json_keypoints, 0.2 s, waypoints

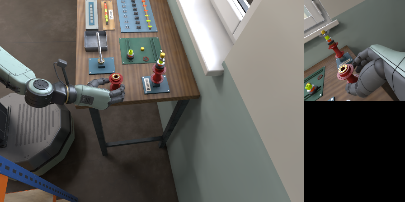R 572 -207 826, 58 65 -50, 72 -69 -5, 44, tips 19 25 149, 31 88 150, 8 88 150, -13 48 80. Base. Camera 529 -667 1467, 23 48 -85, 96 -24 13
{"arm": {"points": [503.2, -284.1, 886.2, 549.3, -184.6, 827.9, 595.5, -228.5, 824.5], "thumb": [19.3, 24.8, 148.7], "index": [30.8, 87.7, 150.1], "middle": [7.9, 87.6, 149.8], "ring": [-13.3, 48.5, 79.7]}, "base": [0.0, 0.0, 0.000]}

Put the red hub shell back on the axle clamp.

{"arm": {"points": [511.0, -276.1, 886.5, 557.5, -176.8, 828.4, 603.4, -220.4, 825.1], "thumb": [19.4, 24.7, 148.8], "index": [30.8, 88.3, 150.3], "middle": [7.9, 87.4, 149.8], "ring": [-13.3, 48.7, 79.9]}, "base": [0.1, 0.0, 0.000]}
